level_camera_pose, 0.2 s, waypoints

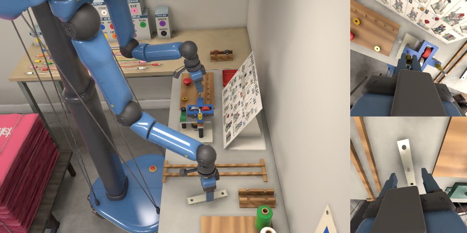R 25 1117 716, 0 100 0, 19 0 -98, 68. L 25 963 1177, 17 99 4, 21 0 -98, 17. Base. Camera 1175, -6 69 72, 100 9 0
R506779429500600500519500402068 L506741544517599504521500402017 B500500500

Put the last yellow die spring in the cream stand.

L506744544517599504521500402008
